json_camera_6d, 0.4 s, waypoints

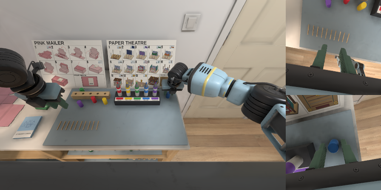R 158 -12 723, -1 43 90, 100 0 1, 36. L -324 41 459, 0 50 86, 100 0 0, 31. Base. Head 0 50. Camera 1395, 0 -64 -77
{"right": {"position": [0.158, -0.012, 0.723], "rotation": [-0.001, -0.902, 0.433, 1.000, 0.001, 0.006], "gripper": 0.036}, "left": {"position": [-0.324, 0.041, 0.459], "rotation": [0.006, -0.864, 0.503, 1.000, 0.004, -0.005], "gripper": 0.031}, "base": [0.000, 0.000, 0.000], "head": [0.000, 0.875]}

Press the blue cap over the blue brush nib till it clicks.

{"right": {"position": [0.158, -0.008, 0.729], "rotation": [-0.001, -0.902, 0.431, 1.000, 0.002, 0.006], "gripper": 0.036}, "left": {"position": [-0.324, 0.041, 0.459], "rotation": [0.006, -0.864, 0.503, 1.000, 0.004, -0.005], "gripper": 0.031}, "base": [0.000, 0.000, 0.000], "head": [-0.001, 0.874]}
